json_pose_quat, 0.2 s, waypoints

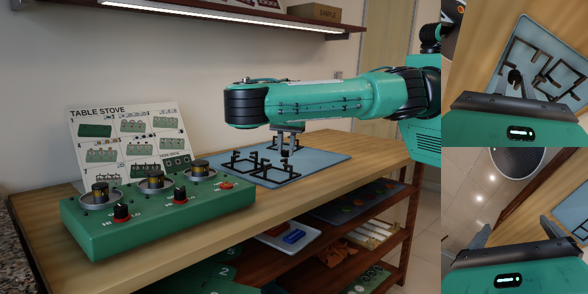R 341 -198 295, 0 0 -100, 28 96 0, 110. L 390 371 98, 1 0 -100, 76 65 1, 28. Base. Camera -522 961 381, 91 -35 -24, -36 -93 0
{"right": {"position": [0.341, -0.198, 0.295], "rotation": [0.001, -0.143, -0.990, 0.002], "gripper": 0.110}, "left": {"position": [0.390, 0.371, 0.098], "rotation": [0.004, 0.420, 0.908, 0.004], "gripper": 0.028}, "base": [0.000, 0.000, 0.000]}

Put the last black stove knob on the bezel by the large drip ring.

{"left": {"position": [0.362, 0.421, 0.104], "rotation": [-0.002, 0.306, 0.952, 0.004], "gripper": 0.000}}
